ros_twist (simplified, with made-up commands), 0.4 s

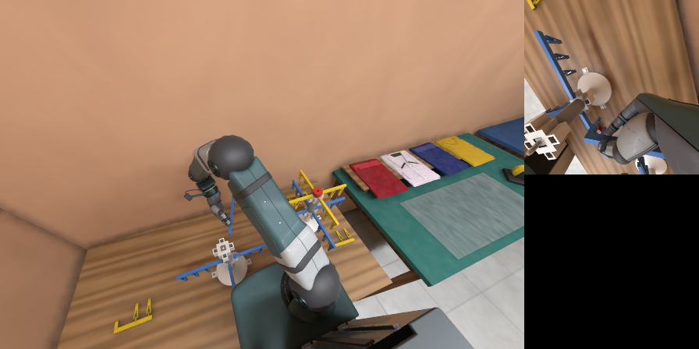R 370 159 227, -90 -39 -20, 19 6 -98, 2, tips 16 35 124, 16 58 125, 6 45 63. Base. Head -20 48. Camera 15 146 881, 63 -23 -74, -34 -94 0

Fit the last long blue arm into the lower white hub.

twist: {linear: {x: -0.051, y: 0.090, z: -0.107}, angular: {x: -0.09, y: 0.34, z: 0.38}}
gripper: {position: 0.000}
thumb: {thumb_x: 0.000, thumb_y: -0.006, thumb_z: 0.002}
index: {index_x: -0.001, index_y: 0.005, index_z: 0.002}
middle: {middle_x: 0.000, middle_y: 0.000, middle_z: 0.000}
cmd_vel: {linear: {x: 0.000, y: 0.000}, angular: {z: 0.000}}
head: {pan: 0.00, tilt: 0.00}
